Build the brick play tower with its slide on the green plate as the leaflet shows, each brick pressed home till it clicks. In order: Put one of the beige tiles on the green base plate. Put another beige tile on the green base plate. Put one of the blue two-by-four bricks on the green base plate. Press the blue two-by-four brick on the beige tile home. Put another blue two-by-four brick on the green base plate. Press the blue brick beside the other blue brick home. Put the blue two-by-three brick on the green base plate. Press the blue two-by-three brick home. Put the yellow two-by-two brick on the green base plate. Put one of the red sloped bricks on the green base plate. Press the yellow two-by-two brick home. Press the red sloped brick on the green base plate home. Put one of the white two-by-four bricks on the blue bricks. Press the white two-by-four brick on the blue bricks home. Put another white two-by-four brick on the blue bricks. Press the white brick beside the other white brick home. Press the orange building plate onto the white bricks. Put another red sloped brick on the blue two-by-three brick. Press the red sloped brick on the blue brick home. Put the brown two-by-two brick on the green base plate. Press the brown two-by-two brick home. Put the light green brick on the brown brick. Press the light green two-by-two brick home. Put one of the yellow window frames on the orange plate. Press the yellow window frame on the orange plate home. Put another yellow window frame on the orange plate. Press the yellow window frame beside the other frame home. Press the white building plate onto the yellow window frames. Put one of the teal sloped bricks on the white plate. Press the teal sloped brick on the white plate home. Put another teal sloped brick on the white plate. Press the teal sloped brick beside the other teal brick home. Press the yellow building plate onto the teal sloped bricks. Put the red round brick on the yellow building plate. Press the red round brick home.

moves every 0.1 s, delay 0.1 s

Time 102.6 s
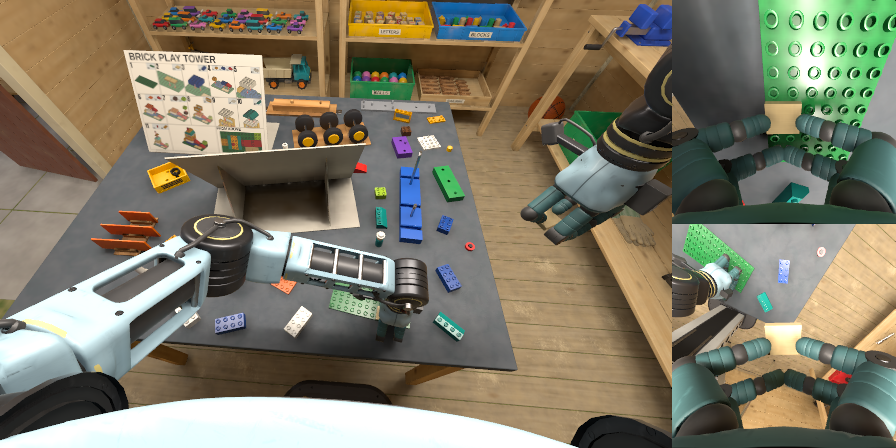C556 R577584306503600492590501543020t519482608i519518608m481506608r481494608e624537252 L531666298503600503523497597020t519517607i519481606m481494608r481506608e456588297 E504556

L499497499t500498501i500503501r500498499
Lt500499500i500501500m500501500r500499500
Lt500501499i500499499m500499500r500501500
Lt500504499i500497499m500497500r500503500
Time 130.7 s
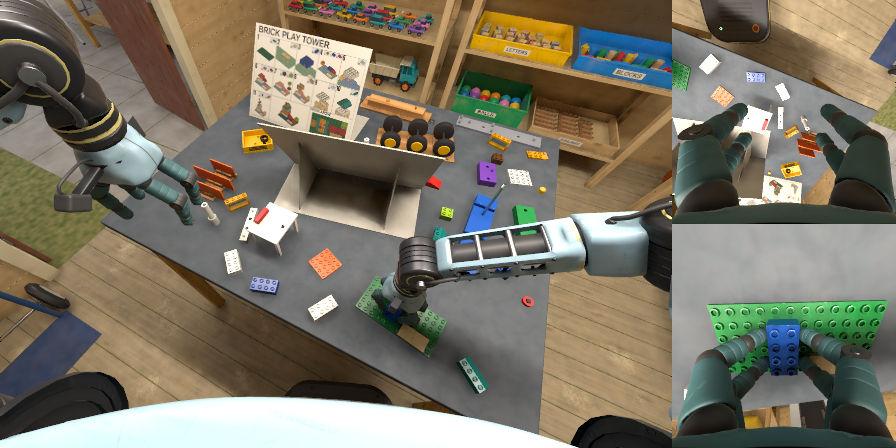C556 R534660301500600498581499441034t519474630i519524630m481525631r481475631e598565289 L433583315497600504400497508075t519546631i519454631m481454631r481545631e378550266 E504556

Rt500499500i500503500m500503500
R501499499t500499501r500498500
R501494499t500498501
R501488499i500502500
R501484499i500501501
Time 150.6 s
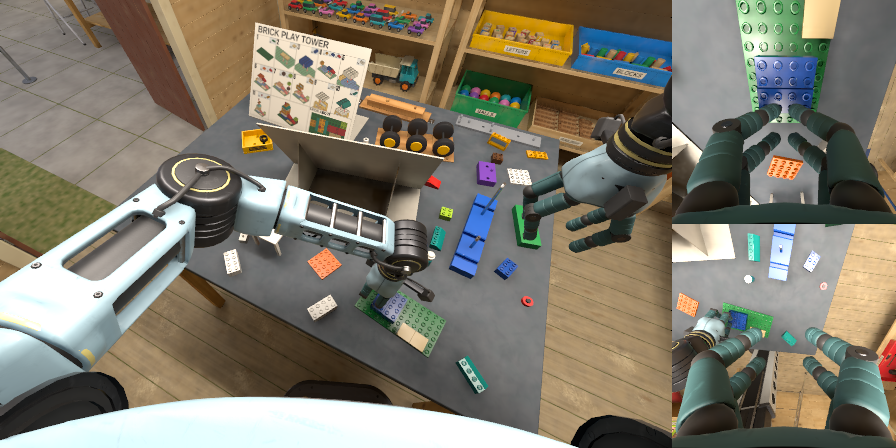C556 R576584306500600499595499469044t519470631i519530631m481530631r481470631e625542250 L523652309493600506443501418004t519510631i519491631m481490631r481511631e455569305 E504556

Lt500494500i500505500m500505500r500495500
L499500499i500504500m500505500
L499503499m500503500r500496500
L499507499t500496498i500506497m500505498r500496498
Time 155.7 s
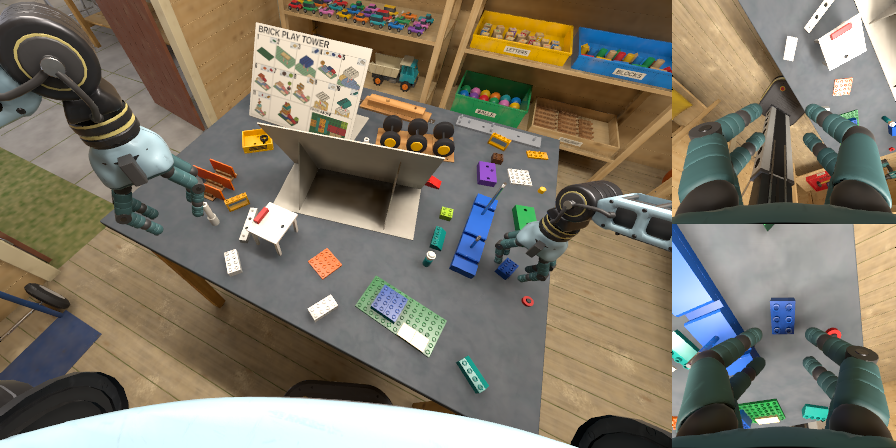C556 R604650325493600494566500425044t519470631i519530631m481530631r481470631e621555264 L434585315506600492582500558044t518530631i519469631m481470631r481530631e377546266 E504556

hold
hold
hold
R500505499500501500500
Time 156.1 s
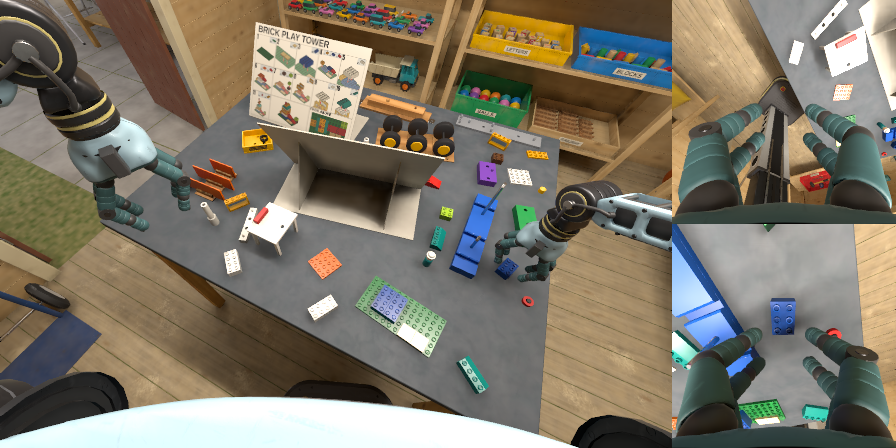C556 R604650325493600494566500425044t519470631i519530631m481530631r481470631e621555264 L432584315505599492581501559044t518530631i519469631m481470631r481530631e377545265 E504556

R500512500
R500519500
R499522499
R499521499
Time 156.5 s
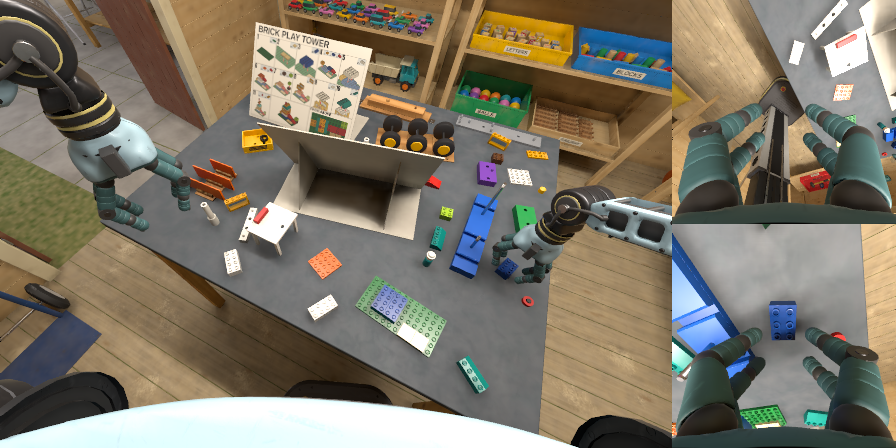C556 R604655325493600494566500425044t519470631i519530631m481530631r481470631e619557266 L432584315505600492581501559044t518530631i519469631m481470631r481530631e377545265 E504556

R500518498
R500512499
R500508499t500505500i500494500m500494500r500505500
Rt500502500i500496500m500496500r500503500
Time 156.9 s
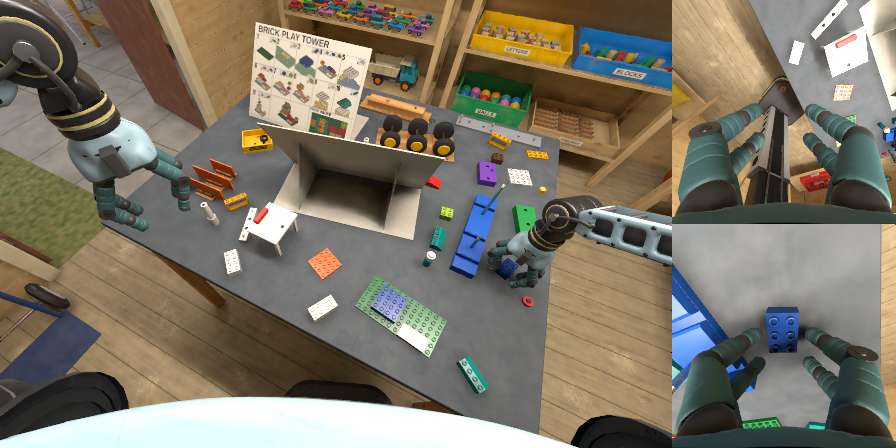C556 R604660325493600494566500425042t519471631i519529631m481529631r481471631e618559268 L432584315505600492581501559044t518530631i519469631m481470631r481530631e377545265 E504556

Rt500511498i500482496m500482496r500517496
Rt500504500i500495500m500495500r500504500
Rt500503501i500496501m500496501r500503501
Rt500501500i500498500m500499500r500500501
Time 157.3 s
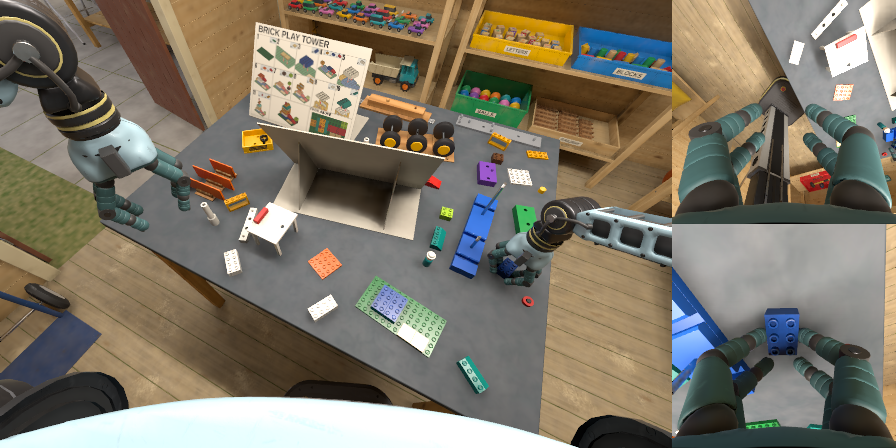C556 R604661325493600494566500425029t519476631i519522631m481520630r481479630e618559268 L432584315505600492581501559044t518530631i519469631m481470631r481530631e377545265 E504556

Rt500512496i500480493m500482493r500518494
Rt500522491i500466483m500468483r500533484
Rt500526488i500462477m500466479r500534479
Rt500523490i500465480m500481488r500520488
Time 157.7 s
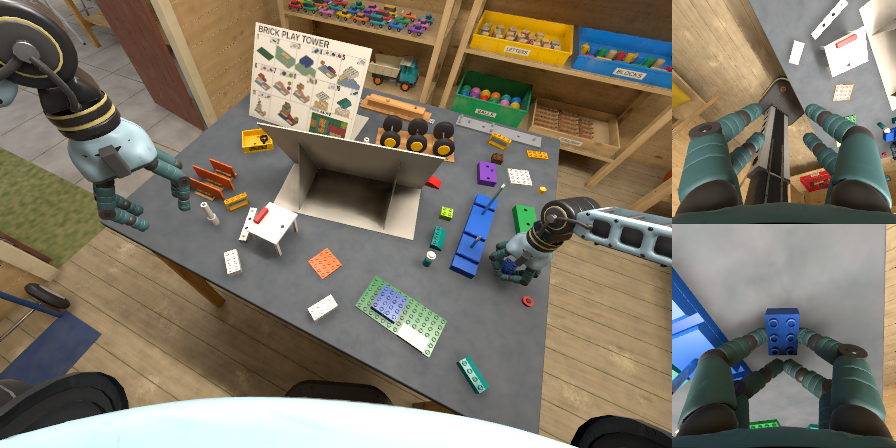C556 R604661325493600494566500425025t519478630i519520630m481504625r481494625e618559268 L432584315505600492581501559044t518530631i519469631m481470631r481530631e377545265 E504556

Rt500523491i500465481m500483490r500518490
Rt499521493i500467484m500485493r500516492
Rt499520493i500469485m500486493r500514493
Rt500519494i500471486m500487494r500513493
Rt500517495i500473488m500490495r500511495
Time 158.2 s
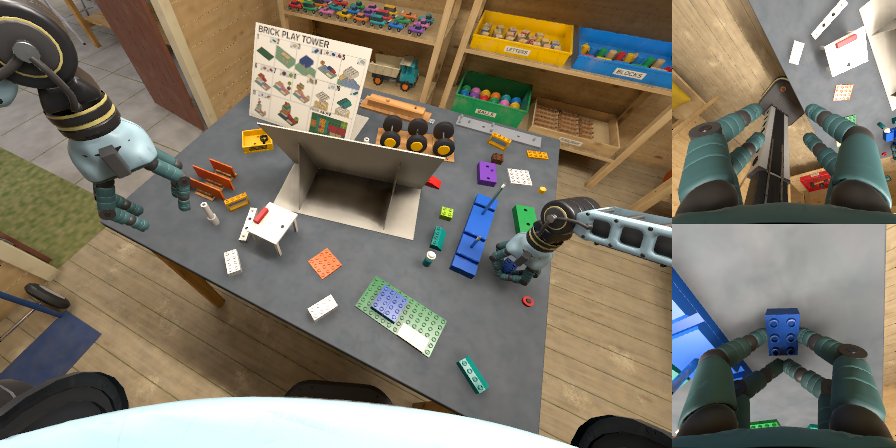C556 R604661325493600494566500425025t518478630i519520631m481504626r481494626e618559268 L432584315505600492581501559044t518530631i519469631m481470631r481530631e377545265 E504556

R500497499t500515496i500476490m500492497r500508496
R500494499t500514496i500477491m500494497r500507497
R499486498500499500500t500513496i500479492m500495498r500505497
R497475498500497500500t500511497i500481494m500497499r500503499
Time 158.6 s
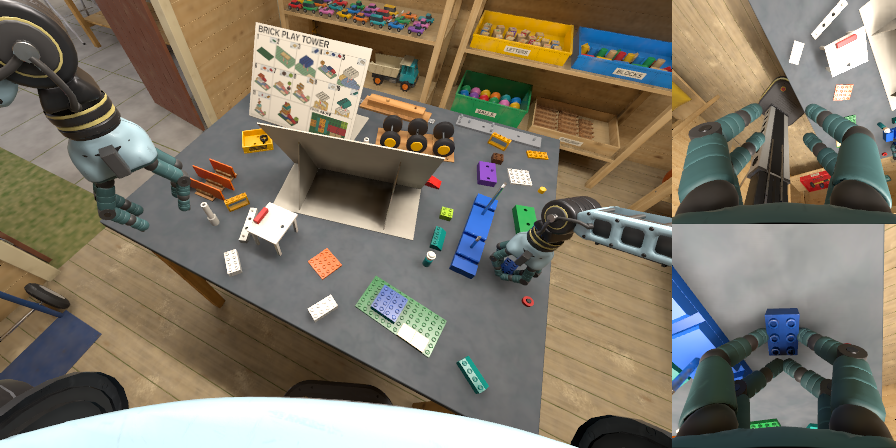C556 R604660325493600494566500425026t518478631i519520631m481505626r481493627e618559267 L432584315505599492581501559044t518530631i519469631m481470631r481530631e377545265 E504556

R492464495500488500500t500510497i500483494m500499499r500502499
R483457491500475500500t500509498i500484495r500501500
R471458484500463500500i500485495m500501500
R458464477500454500500t500508498r500500499e505487491
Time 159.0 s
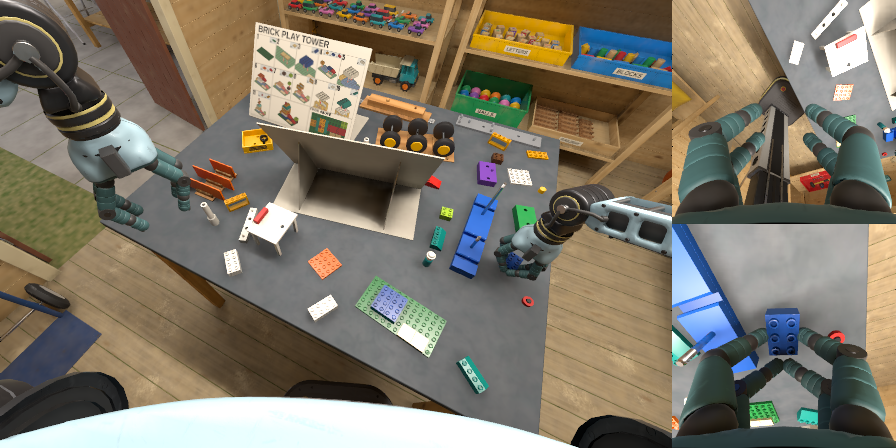C556 R600648323495600493578500437026t519478631i519520631m481506627r481492627e621554262 L432584315505599491581501559044t518530631i519469631m481470631r481530631e377545265 E504556

R447476471499449500500i500486495r500500499e502490497
R440488468499447500500r500499500e498495505
R437499466499447500500e494499514
R437507466499447500500t500509498i499484495m500499500r500501500e489501523
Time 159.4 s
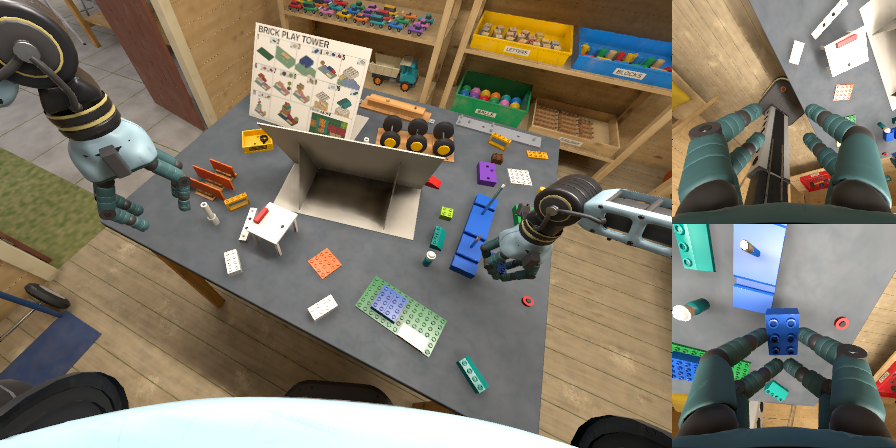C556 R583641314500600492599499490026t519478631i519520631m481507627r481491627e622551262 L432584315505599491581501559044t518530631i519469631m481470631r481530631e377545265 E504556

R438512466499447500500r500502499e485502530
R438516466499447500500
R441517468499450501500i499485495r500501500
R446516470499454501500i499486495m500501500
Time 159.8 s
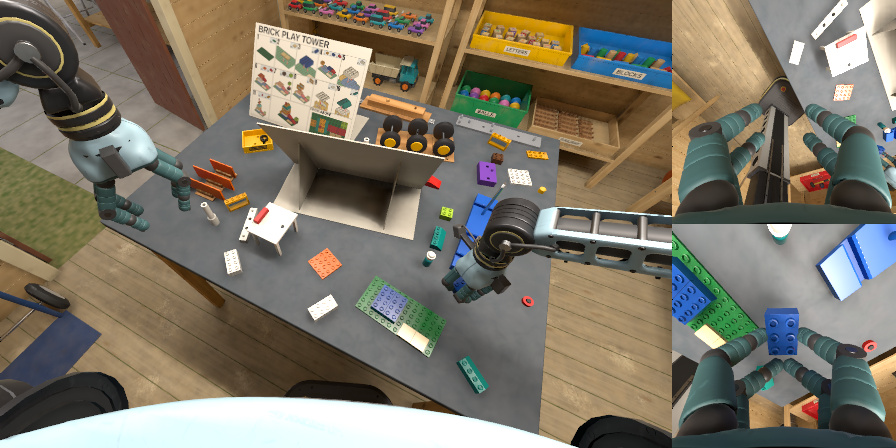C556 R563645303506600493587498550026t519477631i519520631m481507627r481492627e615553274 L432584315505600492581501559044t518530631i519469631m481470631r481530631e377545265 E504556

R454515474499463501500t500508498i499487496r500499501
R462512478500475501500i499488496m500501501
R474508485500487501500i499488496m500501501r500498501
R485504491i499488496
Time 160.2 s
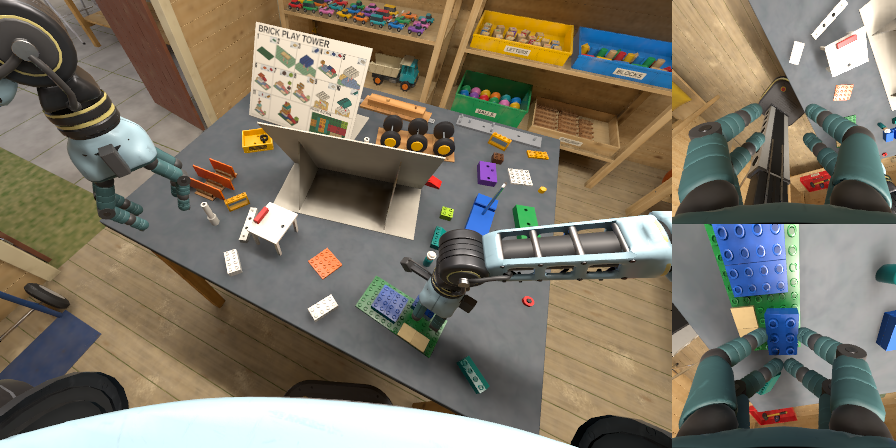C556 R548649294508600495560499580026t519477631i519520631m481508627r481491628e607556283 L432584315505600492581501559044t518530631i519469631m481470631r481530631e377545265 E504556

Rt500507498i499488496m500501500
Ri499489496
R501500499500500501500i499489496m500501500r500499500
R501500499i499489496
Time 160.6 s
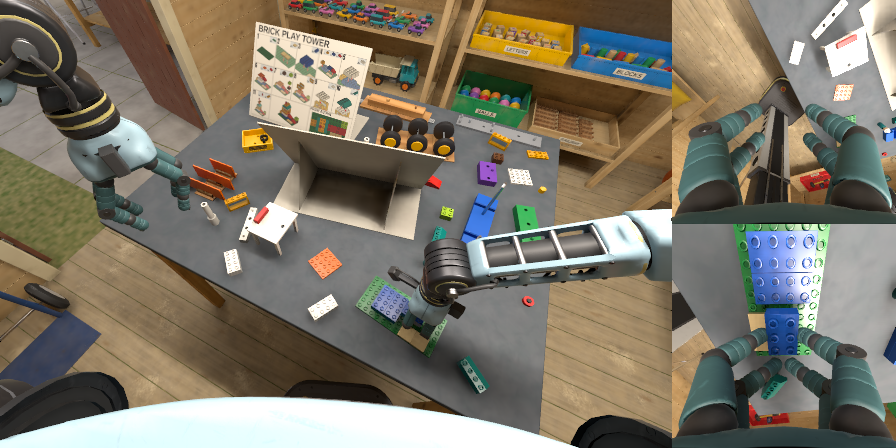C556 R545650293508600495558499581027t519477631i519520631m481509628r481490628e606557284 L432584315505599492581501559044t518530631i519469631m481470631r481530631e377545265 E504556

Rt500508498i499487496m500499500r500501500
Rt500509498i499486495m500498499r500503499
Ri499485495m500497499
R501500499i499485495
Ri499486496m500499500r500500499
Rt500508498i499487496m500501500r500499500
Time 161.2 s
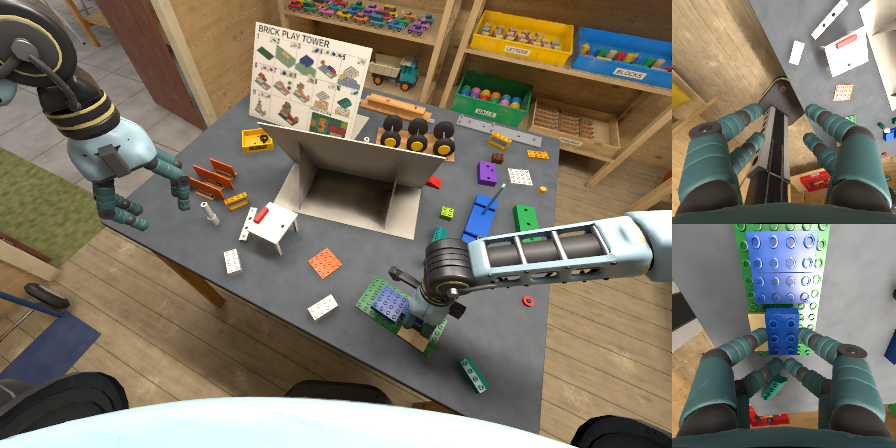C556 R545650293507600495558500582026t519478631i519520631m481507627r481492627e606557284 L432584315505599492581501559044t518530631i519469631m481470631r481530631e377545265 E504556

Rt500507498i499488496m500502501r500498501
Rt500506498i499489496m500503501r500497501
Ri499489496
Ri499489496
R501500499t500509498i499486495m500497499r500503499
R501503499t500512496i499482493m500493497r500507497
R502507499501501500500t500513496i498481492m500492496r500508496
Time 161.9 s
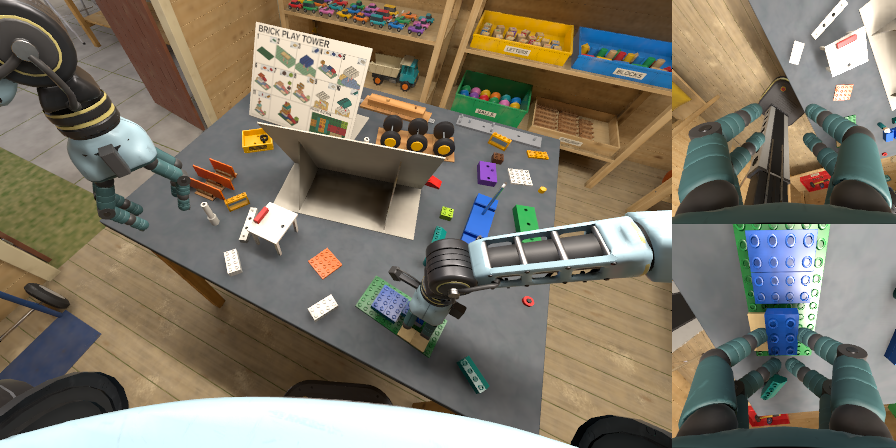C556 R546650293507600495558500581026t519477631i519520631m481507627r481491627e606557284 L432584315505599492581501559044t518530631i519469631m481470631r481530631e377545265 E504556

R502512499t500512497i498481493m500495498r500505498
R502516499t500511497i498482494m500498499r500503499
R501516499t500510497i498483494r500502499
R501513499i498484494m500499499
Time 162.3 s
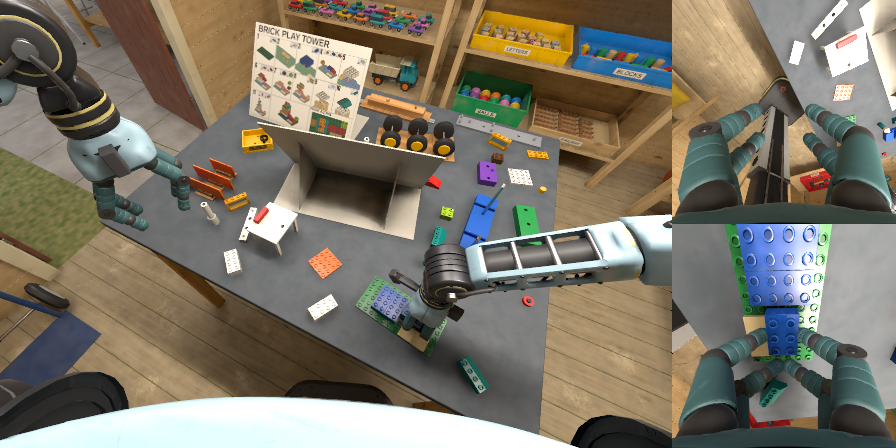C556 R546655293507600496559499581026t519478631i519520631m481506627r481492627e605560284 L432584315505599492581501559044t518530631i519469631m481470631r481530631e377545265 E504556

R501508499i498485495m500499500r500501500
Rt500509498i498485495m500499500
Ri498485495m500499500
Ri498485495r500501500
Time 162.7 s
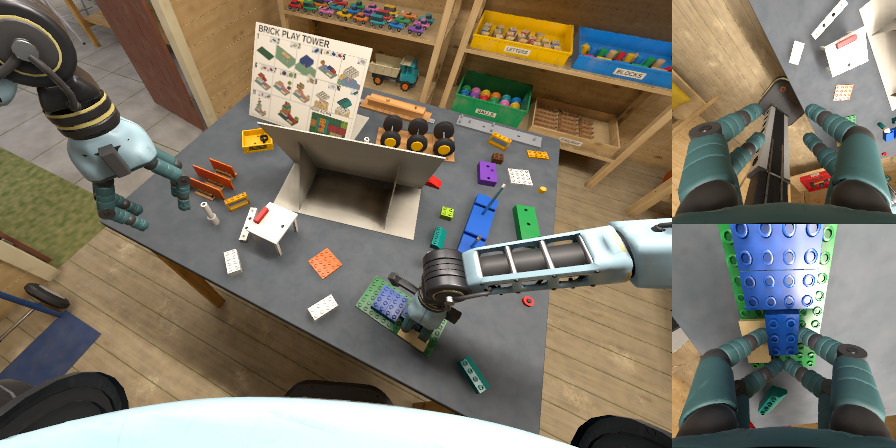C556 R546657293507600496559499581026t519477631i519520631m481506627r481492627e605561284 L432584315505599492581501559044t518530631i519469631m481470631r481530631e377545265 E504556

Ri498485495m500500499
Rt500508498i498486495m500501500r500499500
R499499500i498487496
R498499500i498487496m500501501
R498500500i498486495
R499502499t500509498i498486495m500499500r500501500
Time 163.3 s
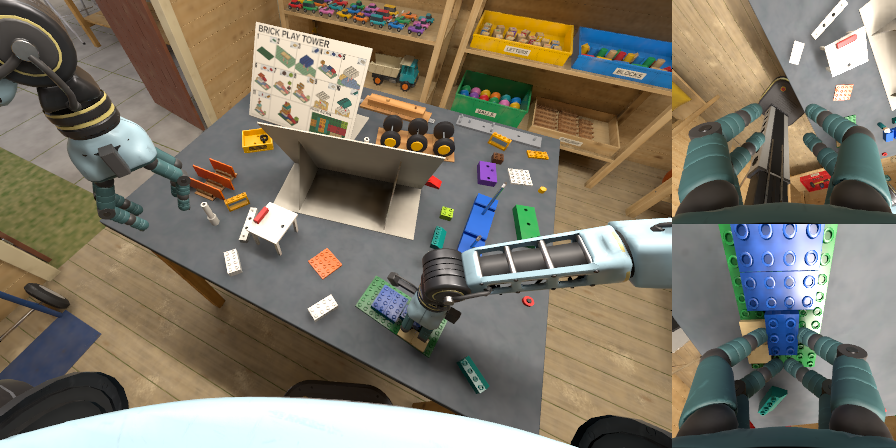C556 R546657293507600496559499581026t519477631i519520631m481508627r481491627e605561284 L432584315505599492581501559044t518530631i519469631m481470631r481530631e377545265 E504556

R500503499i498486495
R500503499i498486496
R500502499t500508498i498487496m500500499r500499500
Ri498488496m500501500
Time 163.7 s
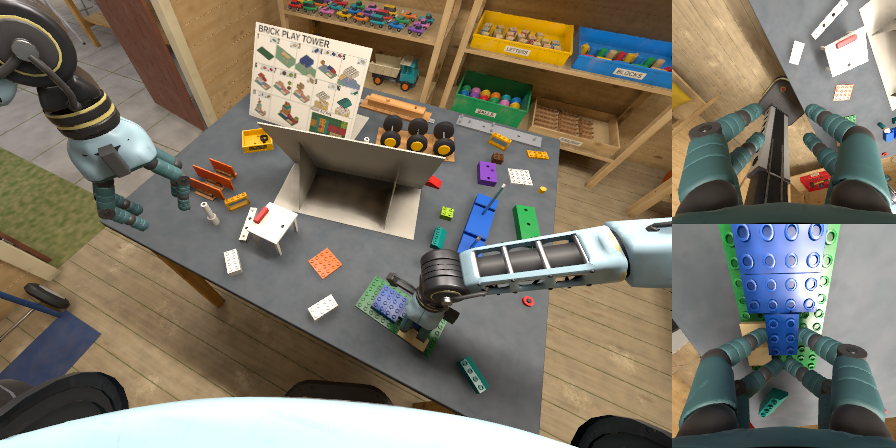C556 R545658293507600496559499581026t519477631i519520631m481507627r481492627e604561285 L432584315505599492581501559044t518530631i519469631m481470631r481530631e377545265 E504556

Rt500507498i498488496m500502501r500498501
Ri498489496
Ri497488496r500499500
Ri497487496
Rt500505499i498490497m500500499
Rt500502500i499497499m500499500
Rt500499500i500501500m500501500r500499501
Rt500497500i500503500m500504501r500497501
Rt500495500i500505500m500506501r500494501
Rt500492500i500508500m500515502r500486502
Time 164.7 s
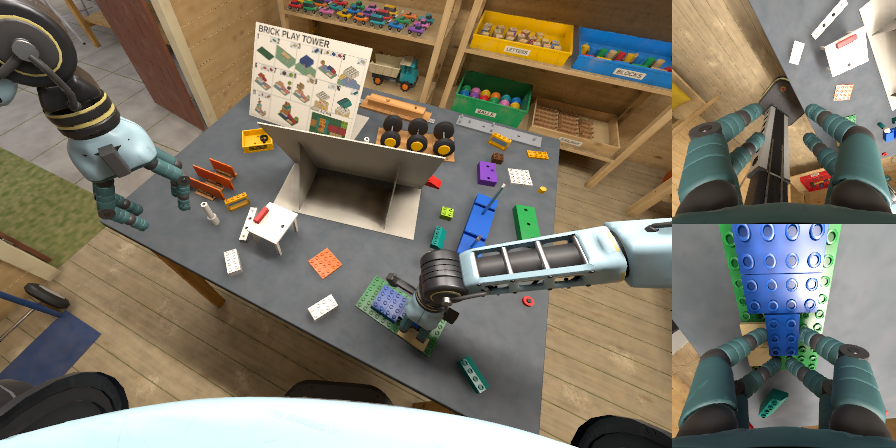C556 R545658293507600496559499581031t518475631i519523631m481510628r481489628e604561285 L432584315505599492581501559044t518530631i519469631m481470631r481530631e377545265 E504556

Rt500496500i500505500m500515502r500486502
Rt500499500m500512502r500489502
Rt500502500m500507501r500493501
R501495499m500504501
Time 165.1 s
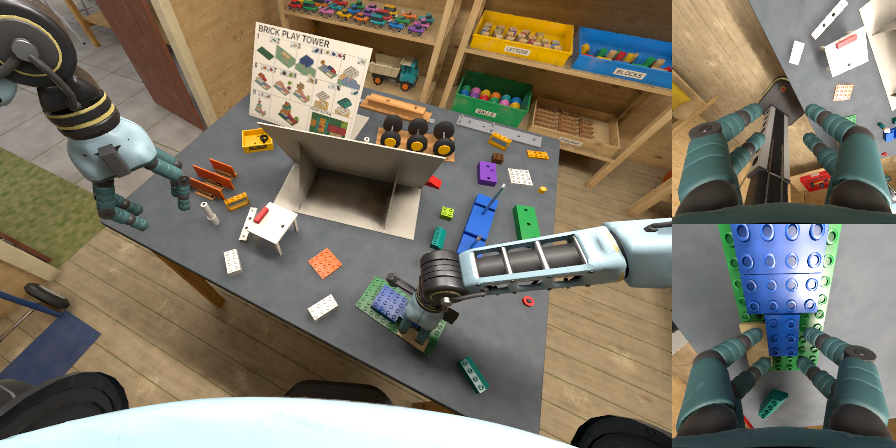C556 R545658293507600496559499581041t518471631i519528631m481525631r481475631e604561285 L432584315505599492581501559044t518530631i519469631m481470631r481530631e377545265 E504556

R501489499
R500485499
R500485499m500501500
R500488499
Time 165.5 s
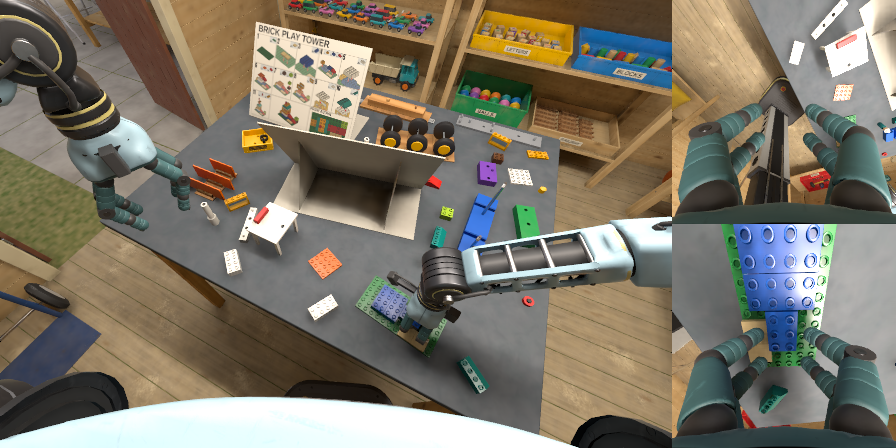C556 R545655293507600496559499581040t518472631i519528631m481527631r481473631e605559284 L432584315505599492581501559044t518530631i519469631m481470631r481530631e377545265 E504556

R500491499t500505500i500495500m500495500r500504500
hold
Rt500505500i500495500m500495500r500504500
Rt500505500i500495500m500495500r500504500
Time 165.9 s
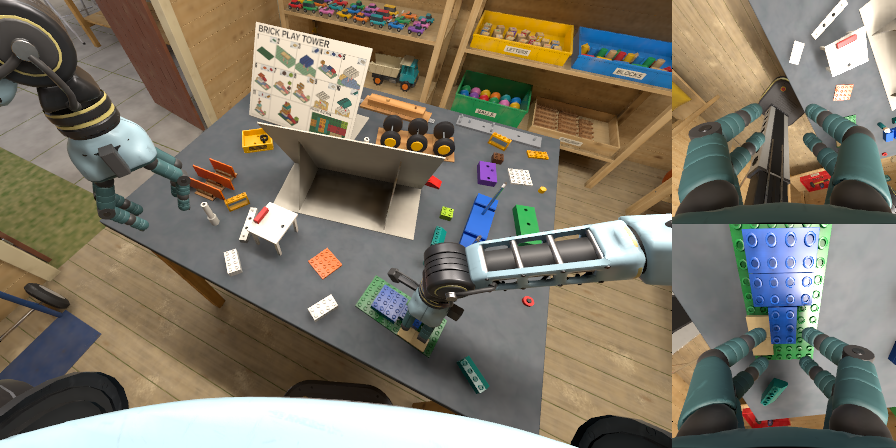C556 R545652293507600496559499581032t518476631i519525631m481524631r481475631e606558284 L432584315505599492581501559044t518530631i519469631m481470631r481530631e377545265 E504556

Rt500505500i500495500m500495500r500504500
Rt500505500i500495500m500495500r500504500
Rt500505500i500495500m500495500r500504500
Rt500505500i500495500m500495500r500504500
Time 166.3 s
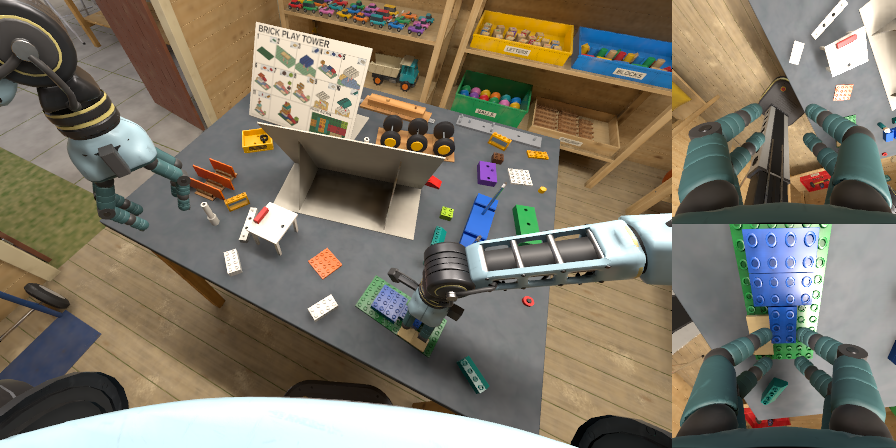C556 R545652293507600496559499581021t518482631i519519631m481518631r481480631e606558284 L432584315505599492581501559044t518530631i519469631m481470631r481530631e377545265 E504556

Rt500505500i500495500m500495500r500504500
Rt500505500i500495500m500495500r500504500
Rt500505500i500495500m500495500r500504500
Rt500505500i500495500m500495500r500504500
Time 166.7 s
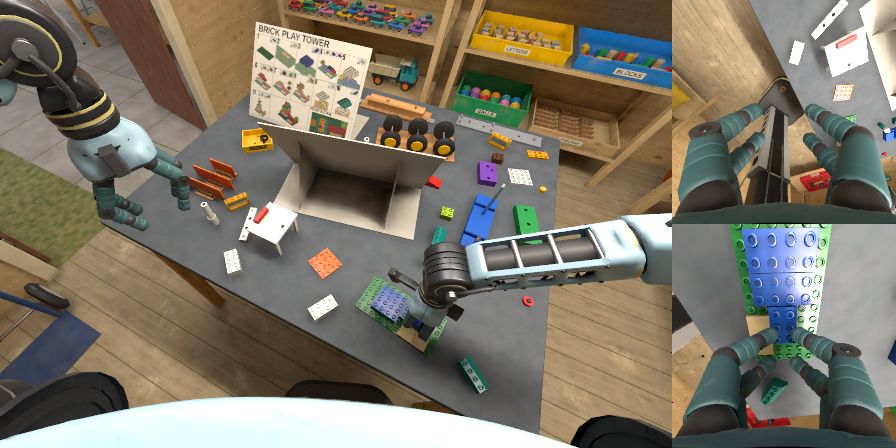C556 R545652293507600496559499581010t518488631i519514631m481513631r481484631e606558284 L432584315505599492581501559044t518530631i519469631m481470631r481530631e377545265 E504556

Rt500505500i500495500m500495500r500504500
Rt500505500i500495500m500495500r500504500
Rt500504500i500495500m500495500r500504501
Rt500501500i500497500m500498500r500499500
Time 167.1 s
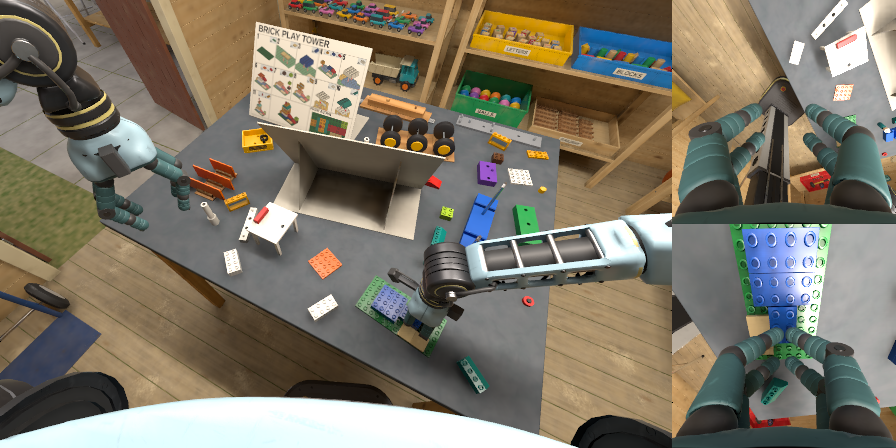C556 R545652293507600496559499581000t518494631i519508631m481507631r481489631e606558284 L432584315505599492581501559044t518530631i519469631m481470631r481530631e377545265 E504556

R501500499t500508496i500489495m500489495r500510496
R501503499t500511494i500484492m500485492r500515493
R501507499t500513494i500482491m500484492r500517493e496501503
R501509499t500505498i500493497m500495498r500505498
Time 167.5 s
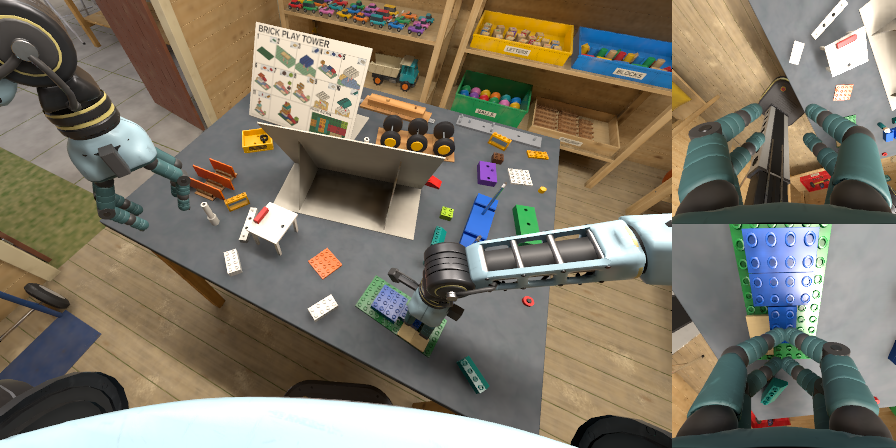C556 R545653293507600496559499581000t518495630i519507631m481503630r481492630e606559284 L432584315505599492581501559044t518530631i519469631m481470631r481530631e377545265 E504556

R500509499t500503499i500496498m500498499r500502499
R501509499t500502499m500498499r500501499
R501511499t500511494i500482490m500484490r500516491
R501511499t500520488i500469479m500471479r500530481
